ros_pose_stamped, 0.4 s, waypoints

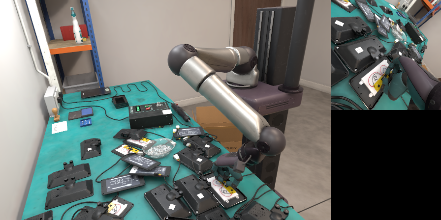R 327 297 13, 0 0 -100, 40 -91 0, 3, tips 17 34 107, 18 60 107, 6 43 74, -10 40 66, -22 39 59. Camera 674 771 554, -29 -86 -41, -94 34 -7
pose: {position: {x: 0.3272, y: 0.2972, z: 0.0134}, orientation: {x: -0.978, y: -0.206, z: 0.001, w: 0.001}}
gripper: {position: 0.0025}
thumb: {thumb_x: 0.0175, thumb_y: 0.0342, thumb_z: 0.1066}
index: {index_x: 0.0184, index_y: 0.0600, index_z: 0.1073}
middle: {middle_x: 0.0063, middle_y: 0.0435, middle_z: 0.0745}
ring: {ring_x: -0.0096, ring_y: 0.0402, ring_z: 0.0658}
little: {little_x: -0.0215, little_y: 0.0392, little_z: 0.0594}

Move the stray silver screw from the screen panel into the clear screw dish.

pose: {position: {x: 0.3271, y: 0.2973, z: 0.0064}, orientation: {x: -0.979, y: -0.206, z: 0.001, w: 0.001}}
gripper: {position: 0.0021}
thumb: {thumb_x: 0.0175, thumb_y: 0.0347, thumb_z: 0.1059}
index: {index_x: 0.0184, index_y: 0.0602, index_z: 0.1074}
middle: {middle_x: 0.0062, middle_y: 0.0435, middle_z: 0.0748}
ring: {ring_x: -0.0097, ring_y: 0.0399, ring_z: 0.0658}
little: {little_x: -0.0210, little_y: 0.0391, little_z: 0.0597}
